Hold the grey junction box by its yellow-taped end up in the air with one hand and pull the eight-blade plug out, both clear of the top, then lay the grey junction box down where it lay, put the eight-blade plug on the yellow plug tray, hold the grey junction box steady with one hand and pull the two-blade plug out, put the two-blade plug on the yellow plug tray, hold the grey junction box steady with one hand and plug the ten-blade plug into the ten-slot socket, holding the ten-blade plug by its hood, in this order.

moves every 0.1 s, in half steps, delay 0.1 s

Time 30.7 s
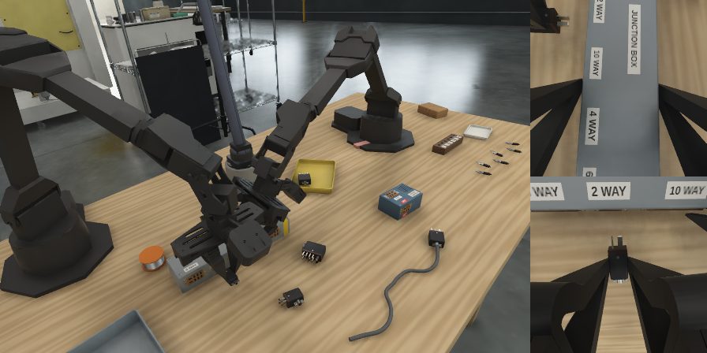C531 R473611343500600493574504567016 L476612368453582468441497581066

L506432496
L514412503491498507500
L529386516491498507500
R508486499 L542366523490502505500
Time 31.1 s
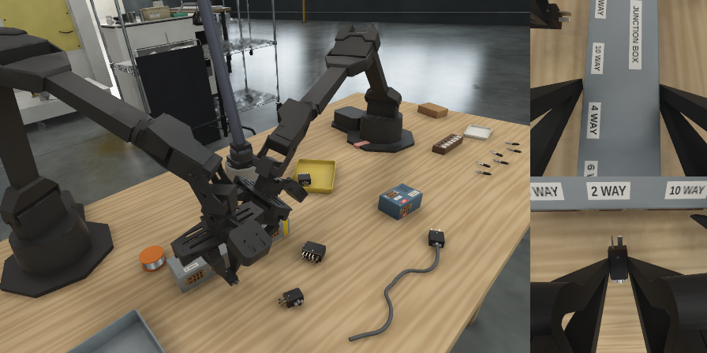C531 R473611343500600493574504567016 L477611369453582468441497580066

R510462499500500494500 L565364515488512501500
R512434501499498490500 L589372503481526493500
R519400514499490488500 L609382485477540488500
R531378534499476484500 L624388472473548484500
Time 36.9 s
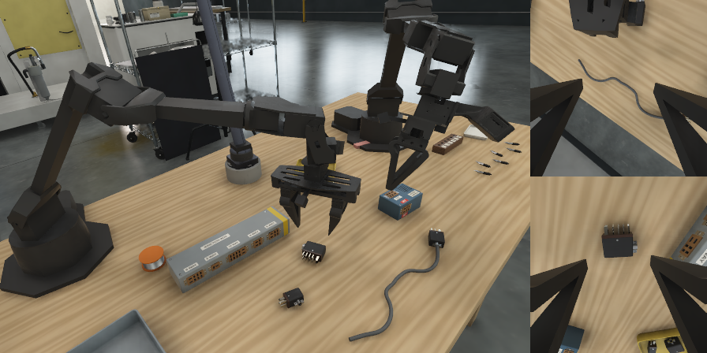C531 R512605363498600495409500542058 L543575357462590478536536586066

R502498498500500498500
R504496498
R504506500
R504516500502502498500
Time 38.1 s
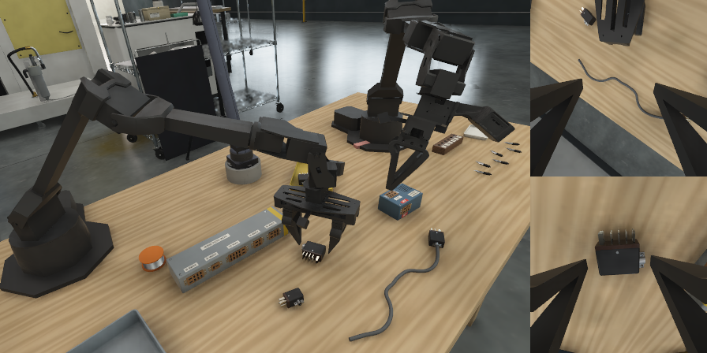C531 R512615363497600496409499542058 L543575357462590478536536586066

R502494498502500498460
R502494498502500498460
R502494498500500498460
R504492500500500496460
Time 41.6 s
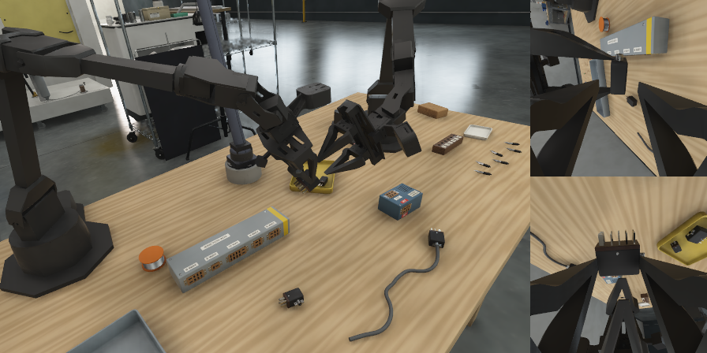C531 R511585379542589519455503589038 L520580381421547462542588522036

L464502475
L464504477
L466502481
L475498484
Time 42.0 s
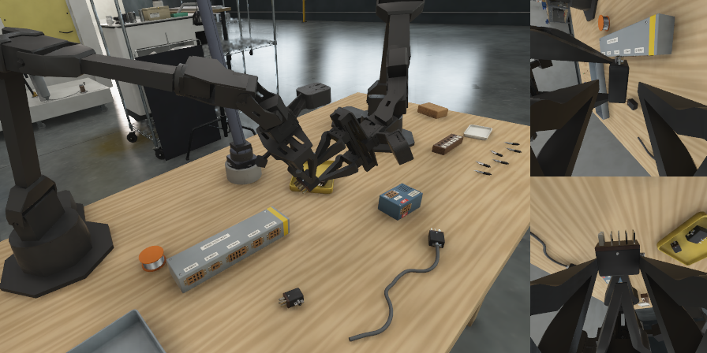C531 R511585379542589519455503589038 L516582379421547461541588522036

L483492487496500502464
hold
hold
L495484492
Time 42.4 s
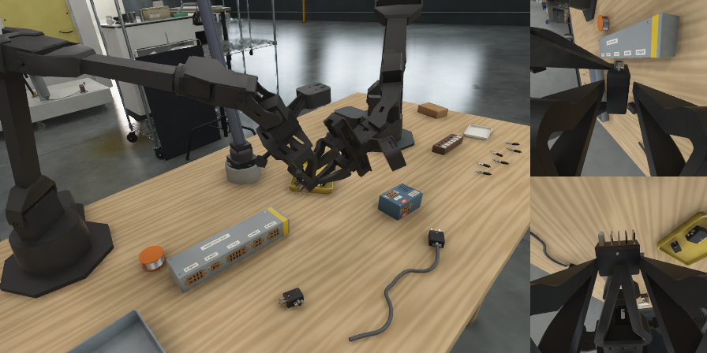C531 R511585379542589519455503589038 L513584378421547461541588522019

hold
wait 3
R502454504501500488514
hold
hold
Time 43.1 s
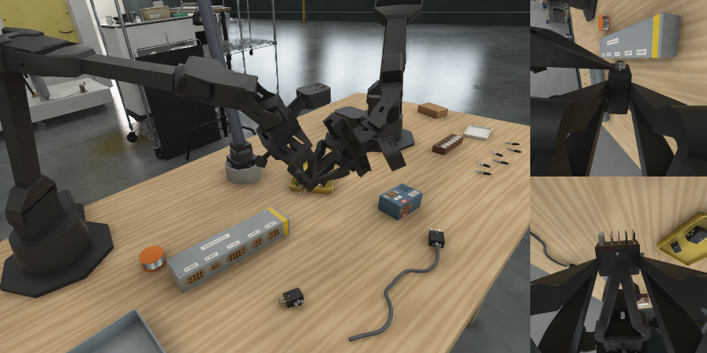C531 R511585379542589519455503589044 L513584378420547461541588522017

hold
R496450500499500490500
R487440493499500492500
R479430488 L498486494504494506500
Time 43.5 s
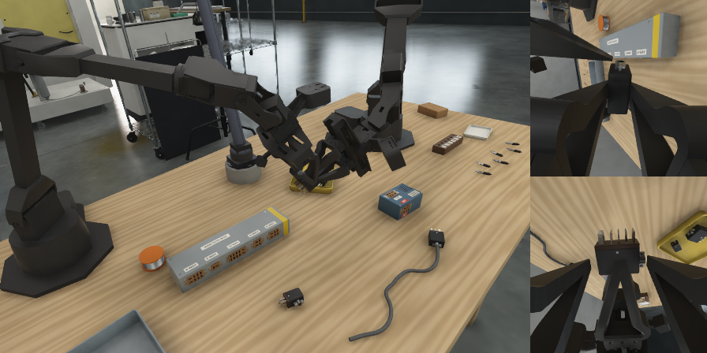C531 R511585380543588519455503589052 L513584378420547461541588522017

R475422484500502494500 L497484492521486514500
R477426484 L497484492548470526500
R483436489 L497484492575454538500
L497484492592444549500
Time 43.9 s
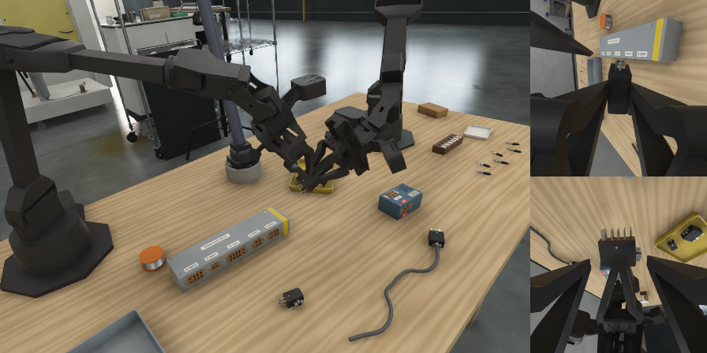C531 R508580378542589519455502589052 L513584378421547461534587534017

R496454496 L495484492603438554500
L495484492605436556500
R498458498499500490500 L496484494607436556500
L496486494609436555500
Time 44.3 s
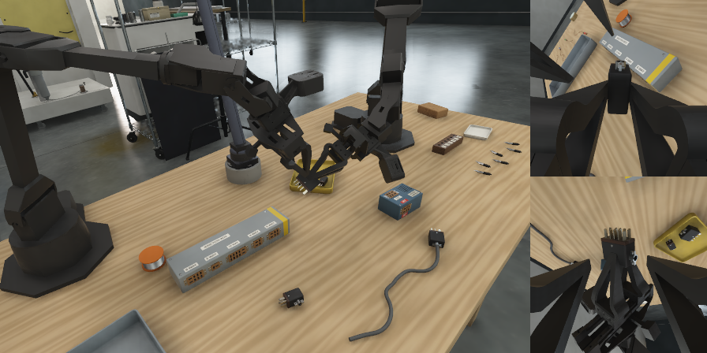C531 R507579377542589519455502589052 L513584378421546461488551585017

L498486494609436555500
L498486494609436555500
L498486494609436555500
L498484494609436555500
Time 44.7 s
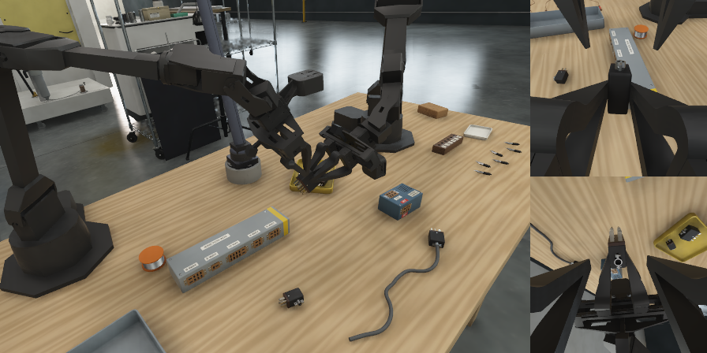C531 R507579377542589519455502589052 L513584378421547461453493588017

L498484494609436555500
L496484494609436555500
L496484494607436556500
L496484494598440550500
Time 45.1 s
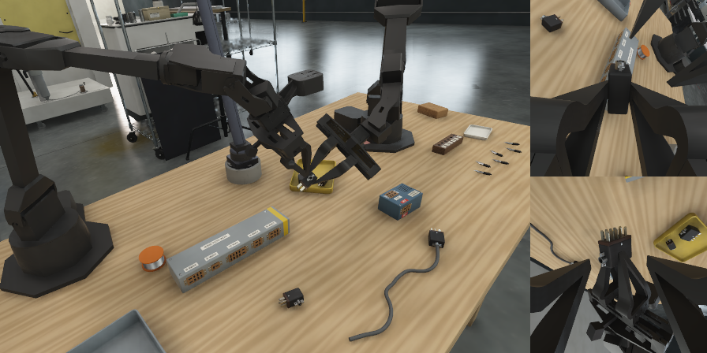C531 R507579377542589519455502589052 L513584378421547461440433543017

L496484494582450544500
L498484494557464532500
L498484494532480520500
hold
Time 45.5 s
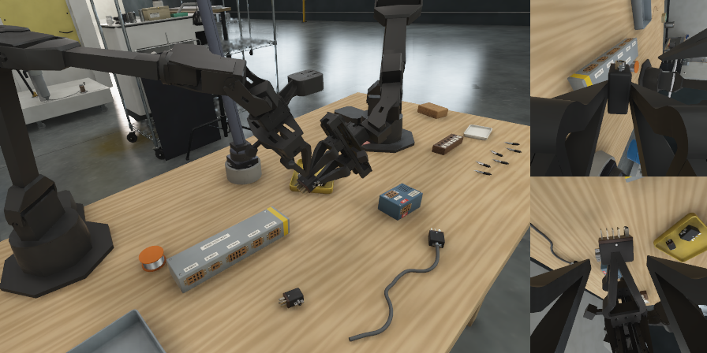C531 R507579377542589519455502589052 L513584378421547461455412486017

hold
R512478501497500490495
R524498504495500490500
R533510507493500491500
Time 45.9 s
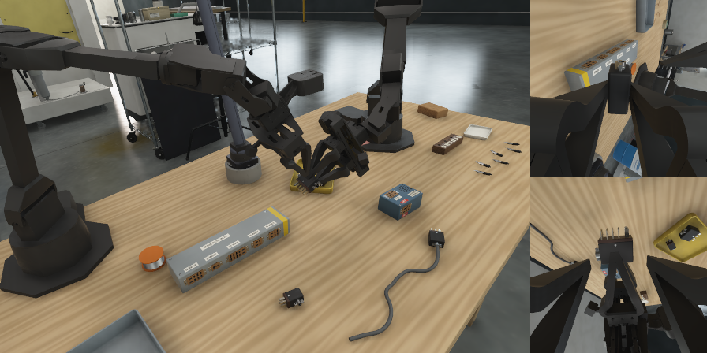C531 R508579377542589518455503589047 L513584378420547461458412479017

R535522511
R531522512
R527514510
R521504506
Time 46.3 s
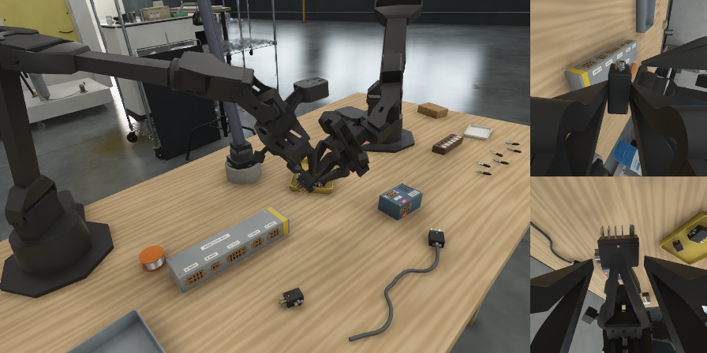C531 R511583378544589516455506589047 L513584378420547461458412479017

R514494505500500494460
R512488503500500494460
R510486503500500494460
R508486501500500496461
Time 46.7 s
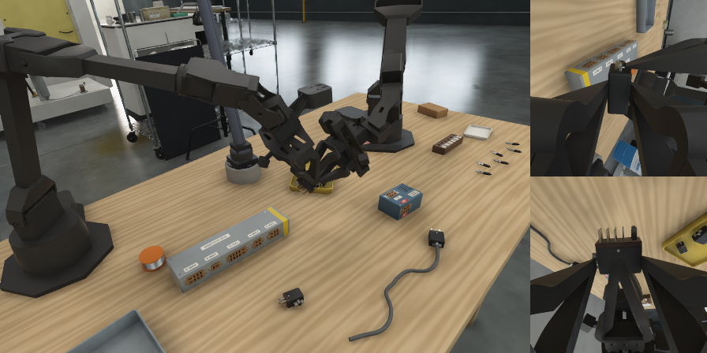C531 R512585379544589516455506589038 L513584377421547461459412479017

hold
hold
R508486503 L496484494496500502517
hold
hold
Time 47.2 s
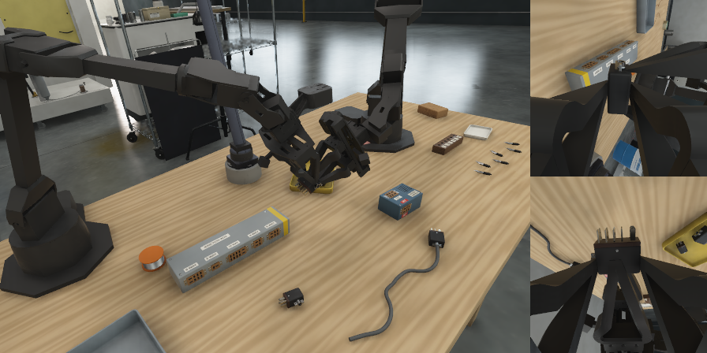C531 R513585379544589515455507589038 L513584377421547461458412479023

hold
R504484500 L498482496
R491478493502502494500 L508466503494500502500
R474476482502510494500 L521450510490502501532
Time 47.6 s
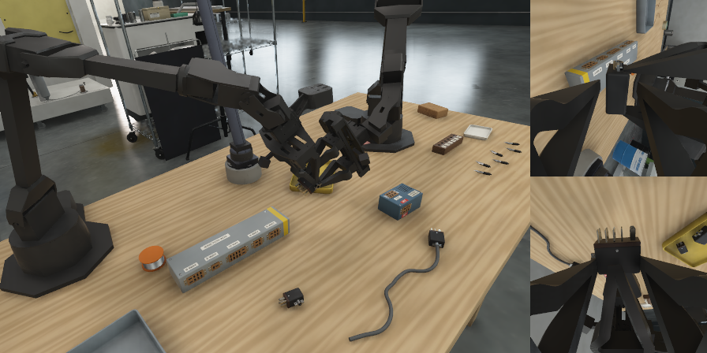C531 R513586379544589515455507589038 L513584377421547461459412479034

R457484461504532502500 L523440516479510492500
R445484446505554510500 L516440519466520481500
R439490435505572516500 L489476511457532465500
R436500431506582522500 L462516503450542454500
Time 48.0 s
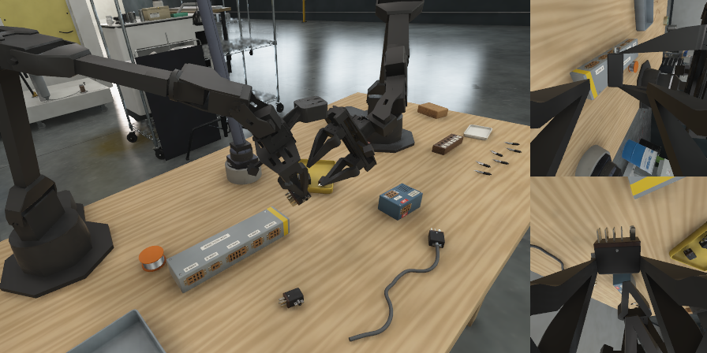C531 R505590373539592508477501597038 L516582380422550463449414491062

R436512433504582526500 L439530493443548446500
R439522435504582528500 L429542490441550445500
R439526435504582530500 L425542490441552443500
R438528433506586530500 L425538490439552443500
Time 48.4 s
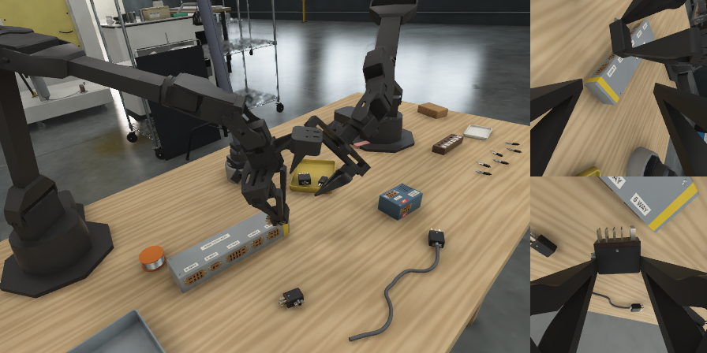C531 R497595364526597498517498599038 L509588380428561466431432524066

R448528428508590527500 L423534490439552443500
R458528427508592521500 L421532488437552443500
R460540433508582519500 L421532488440550447500
R459554445505566518500 L423530486444548450500
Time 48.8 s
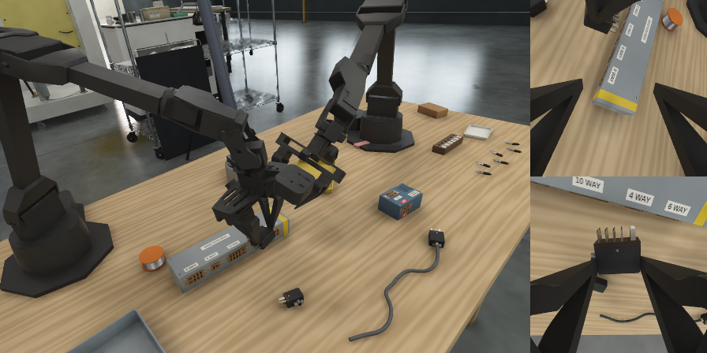C531 R488601354509599494561500579038 L498596379440572465426468560066

R459560465503540518500 L434526483457536465500
R461558485503522518500 L448520480472522478500
R474540496503508514500 L464508481
hold
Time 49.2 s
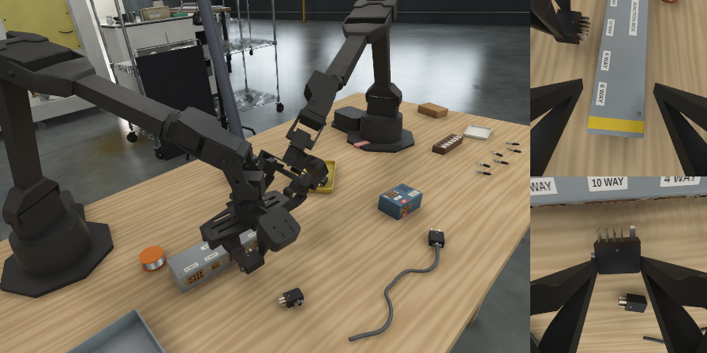C531 R483610349498600495578505563038 L489603378448576461436496576066

hold
hold
R502484504500500494500 L489484491
R507474507499500490500 L487486489
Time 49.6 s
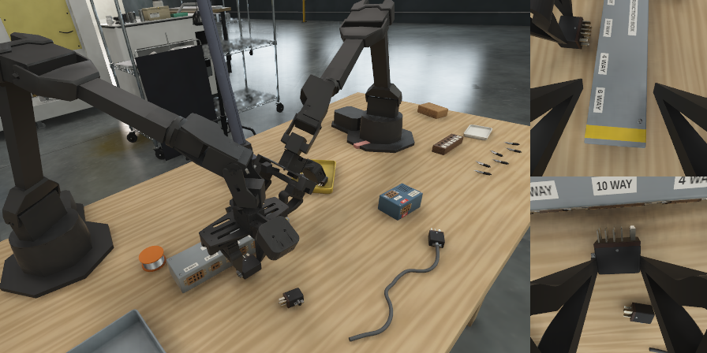C531 R481612349495600496578507563038 L488604377449576460436497577066

R509470511499500488500 L483492487
R509466513 L481498484
L476506480
L472510476496498504500
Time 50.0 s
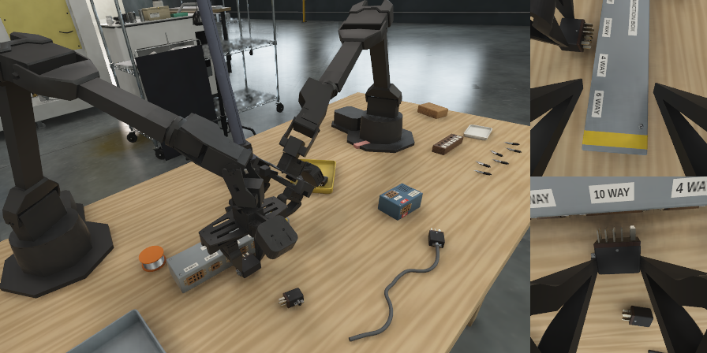C531 R481612350496600496578506563038 L487606376449576460436498577066

L468514475496494504500
R508468501 L468514477496490504500
L475512484496484502500
L483506491498484500500
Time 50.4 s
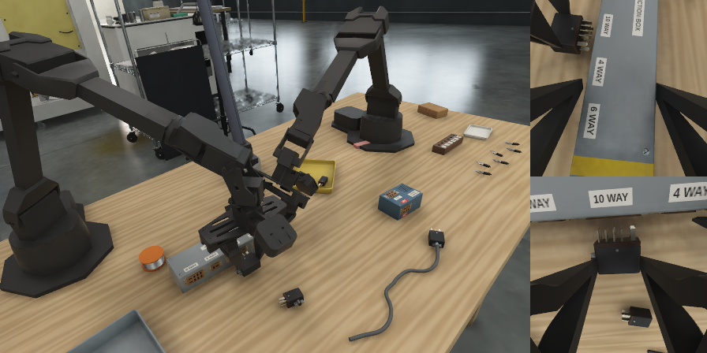C531 R481612350496600496578506563038 L484612373451577458433497574066

L488498495496488500500
L491488493496494500460
L491484493494498502460
L491482493496500502460
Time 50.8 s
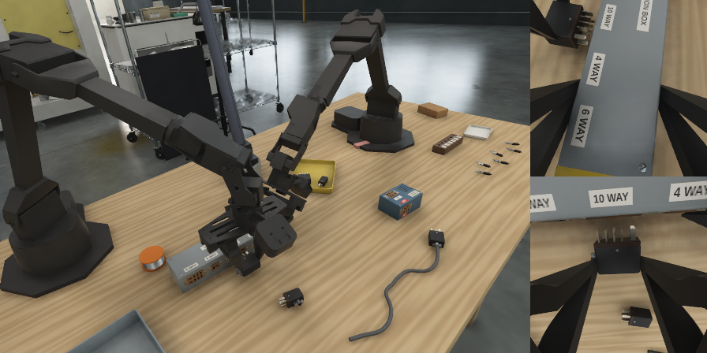C531 R481612350496600496578506563038 L483614373454577456429497570063

L491482493496500504490
L491482493496500504490
L491482493496500504490
hold
hold
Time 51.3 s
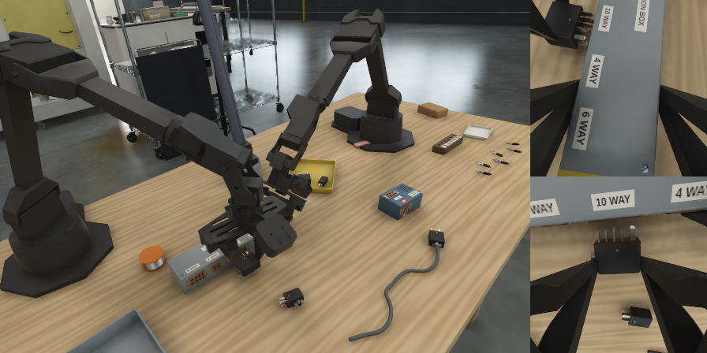C531 R481612350496600496578506563038 L483614373454577456429497570062

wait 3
R506466502497498492500
R506466502497494492500
R510460503495494492500
R514454505495492490500
R516454503
hold
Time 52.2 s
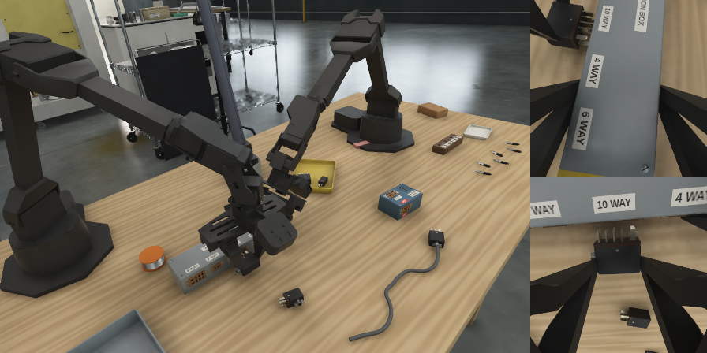C531 R481612351495600495576507564038 L483614373454577456429497570062

hold
hold
R506466502497500492500
R498472504498500494500
R498472506
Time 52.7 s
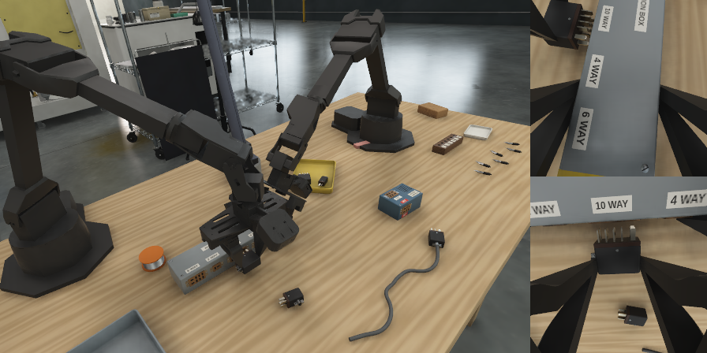C531 R481611351496600494575507565038 L483614373454577456429497570062

R499472508497500492500
R502470506
hold
hold
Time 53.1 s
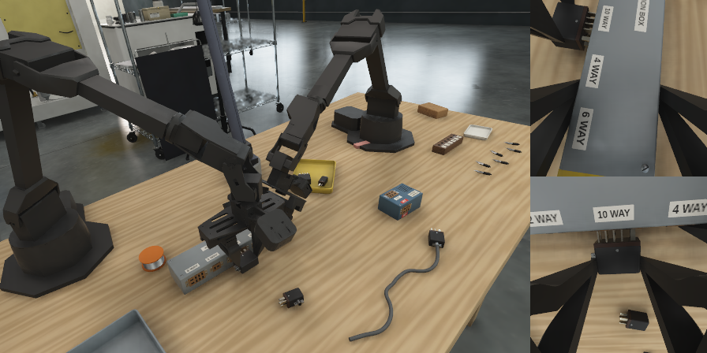C531 R480612352495600494576508565038 L483614373454577456429497570062

R501472508500498494500 L501486488498496504500
R495474514502500496500 L509488483498492504500
R490478521504508496500 L518490480500490504500
R486482523506512498500 L526490478502486504500
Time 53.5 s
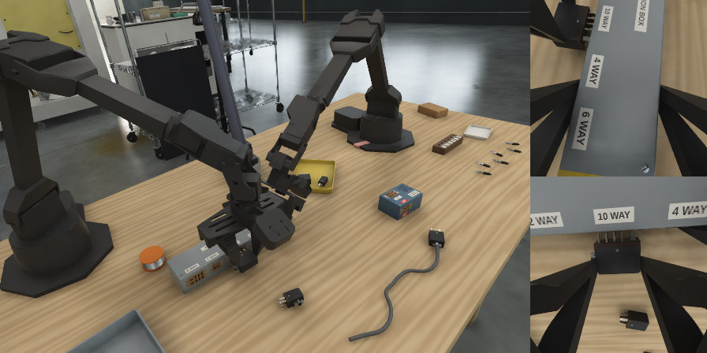C531 R480612352495600494576508565038 L483614373454577456429497570062

R490482523506494498500 L530490475
R492482523506476500500 L532492473
R486488529508492501500 L542494469504482506500
R481492534508514503500 L551496464506480505500
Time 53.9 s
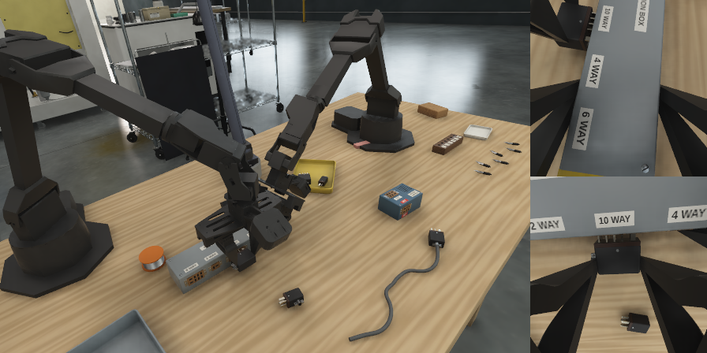C531 R479612353495600495575507566038 L483614374454577456429497570062

R481492534508502503500 L553496462506478505500
R483494534508478503500 L555496461
R487492533508488503500
R486492531506510504500
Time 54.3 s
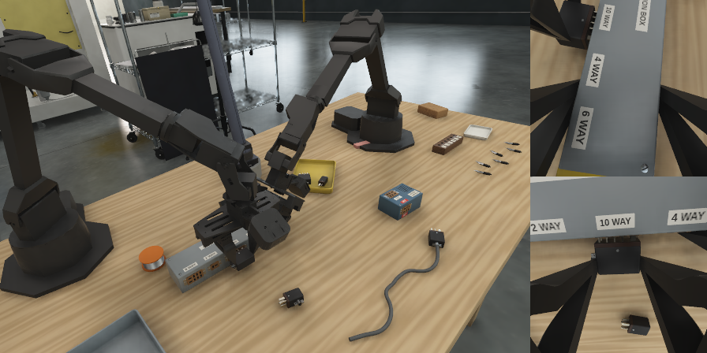C531 R478612354495600497574506567038 L482614374453577457428496570063

R484494529504522504500
hold
hold
R488492529
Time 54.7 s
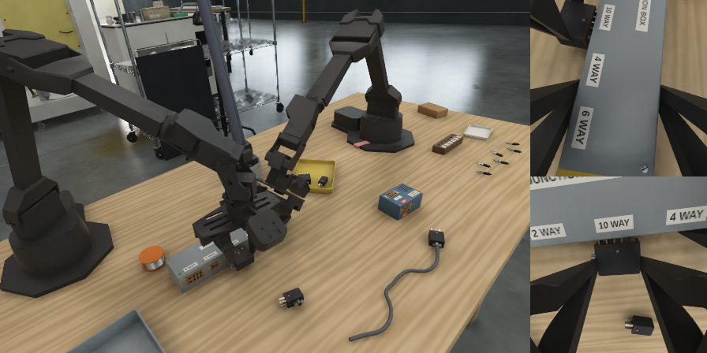C531 R478612354495600497579506561038 L482614374453577457428496570063

R488494529506500504500
R483500534509482507500
R479504538511466509500
R477506538509488509500
R477504538507514509500
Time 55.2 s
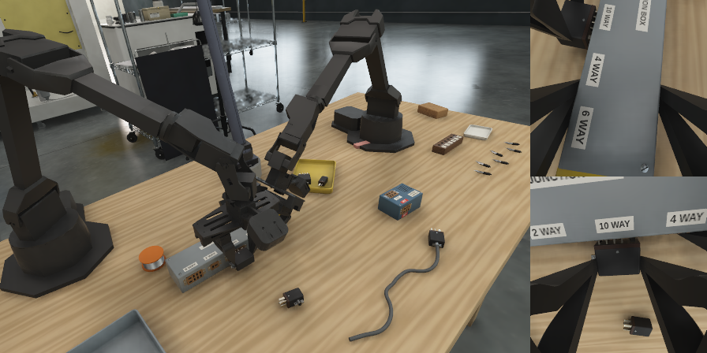C531 R478612354495600497575506566038 L482614374453577457428496570063

R477504536507508509500
R477504536507482509500
R479504536509470509500
hold
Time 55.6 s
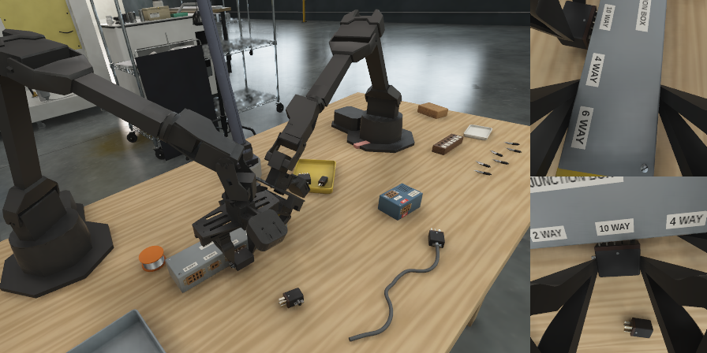C531 R477612354494600498577506563038 L482614374453577457428496570063

hold
hold
R477498532502514506500
R477494534502528504500 L555496459504482502500
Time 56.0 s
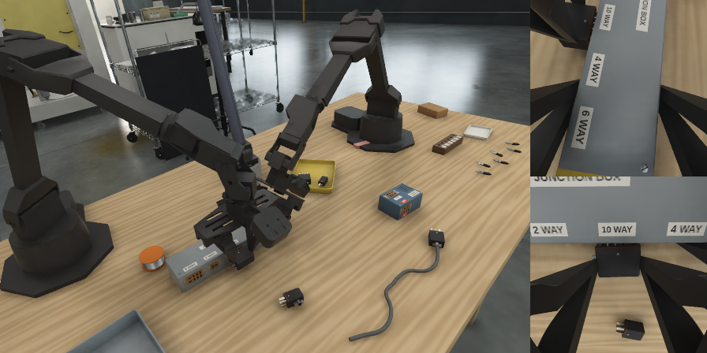C531 R478612355494600498572505569038 L482614374453577457428496570063

R475492536502508504500
R479492536504476506500
R481492534504482504500
R482492532502508504500
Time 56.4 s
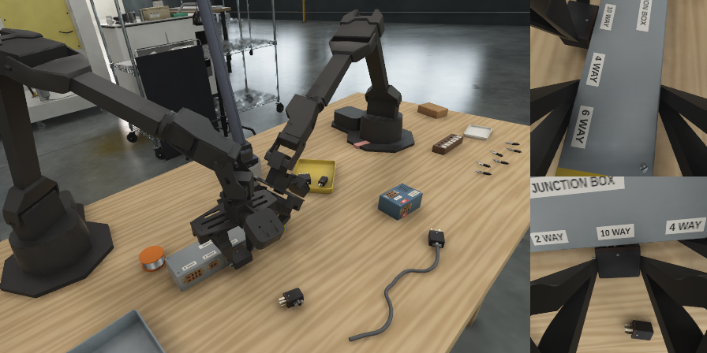C531 R477612356494600498575506566038 L482614375453577457429496570063

R480492530502520504500
hold
R484492529504508504500
hold
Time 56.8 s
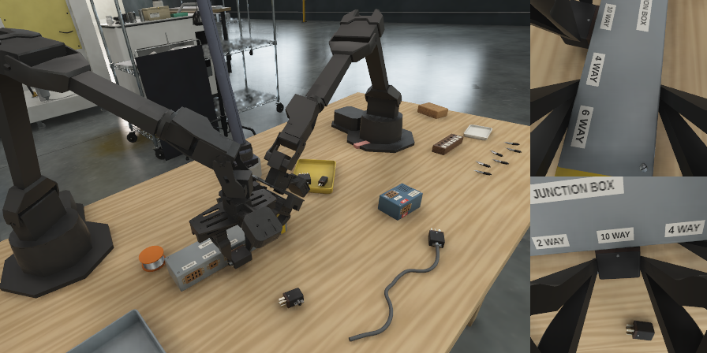C531 R476612356494600497579506560038 L482614375453577457429496570063

R484492529504502504500
R484494529504500504500
R483500534509486509500 L557496455502480504500
R479508538511476513500
R477510538511488513500
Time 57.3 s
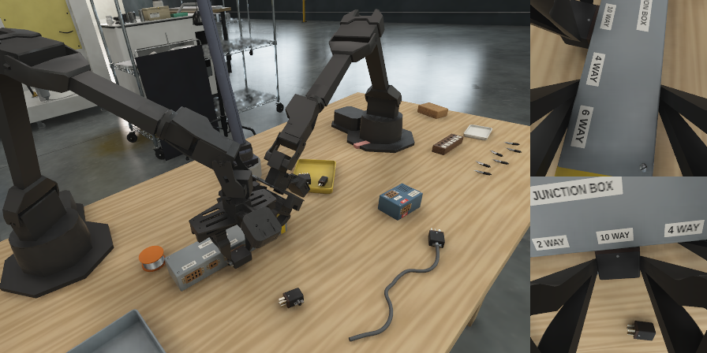C531 R476612356494600497579506561038 L482614375453577457429496570063

R479510536509506511500 L558496453
R479510536509504511500
R479510536509496511500
R481510534509490509500
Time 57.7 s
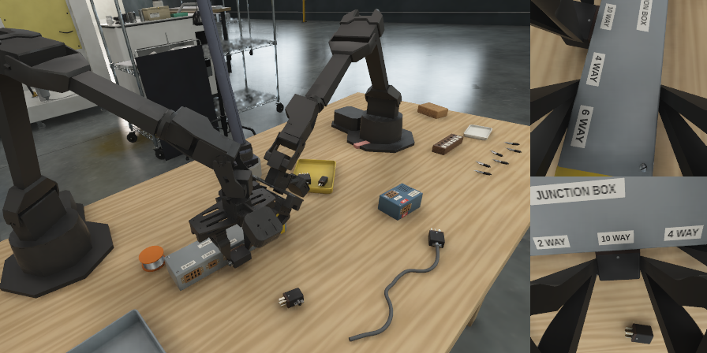C531 R475612357493600498578506563038 L482614375453577457429496570063

hold
R481510534
hold
R482508532 L558494453
R488506523507498507500 L551490458502482504500
R495502514506500505500 L541484463500486504500
R502498506504502504500 L531478467498490504500
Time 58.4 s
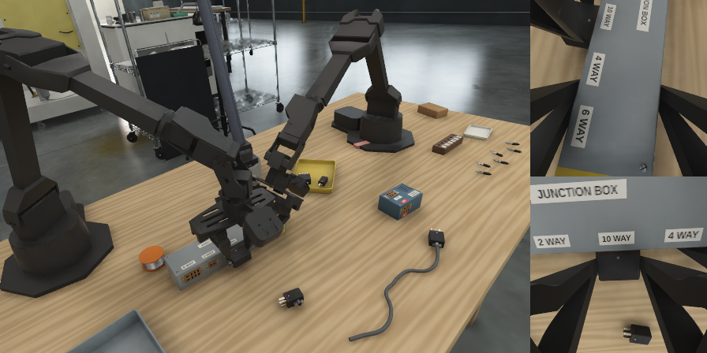C531 R475612357493600499576506564038 L482614375453577457429496570063

R510494497504502500500 L522472472496494502500
R517490487502504496500 L512468477494496502500
R522486480500504494500 L503464482492500503500
R520486478 L499462484
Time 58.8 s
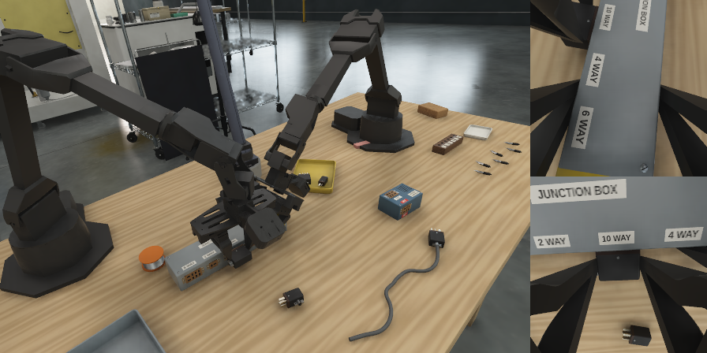C531 R476612356493600500576506565038 L482614374453577457429497571063

R517486483498506494500
hold
R511486487
R511486489
R509484493500502494500 L491464493
R510480499500500494512 L493464491494500504510
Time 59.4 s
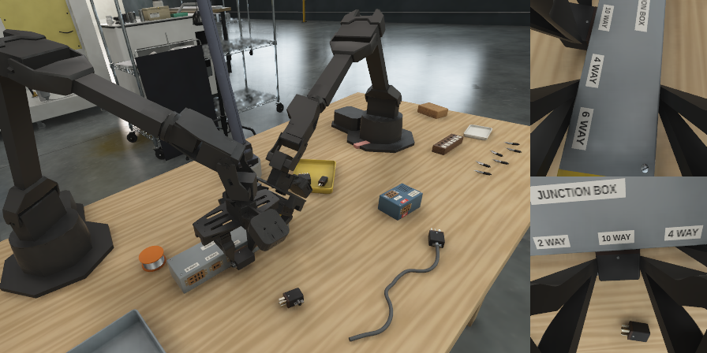C531 R477612355493600500576505564038 L483614374454577457429498571062

hold
hold
hold
R510476499 L493460493
